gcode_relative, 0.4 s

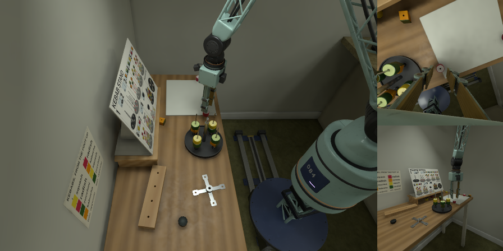R 483 -450 86, 0 0 -100, -68 -73 0, 47. Base. Camera 821 286 874, -20 -61 -77, -96 26 5

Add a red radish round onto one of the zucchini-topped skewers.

G91 G1 X0.0 Y0.0 Z-39.7
